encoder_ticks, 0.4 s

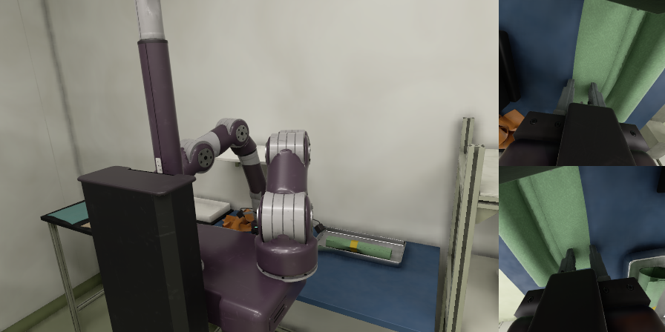R joints -20 47 37 66 0 29 -69, 477 -38 836, 0 0 -100, 100 -1 0, 29. L joints -12 63 0 98 1 19 -79, 475 104 834, 1 0 -100, -100 -1 -1, 29. Torso joints 767. Base. Camera -503 -461 1480, 82 51 -27, 51 -86 -6
1821,2586,2468,2802,2047,2383,1257,29,1917,2765,2047,3162,2054,2261,1154,29,767,0,0,2048

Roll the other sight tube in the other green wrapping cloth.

1822,2597,2467,2795,2047,2381,1256,29,1916,2773,2048,3153,2054,2260,1154,29,766,0,0,2048
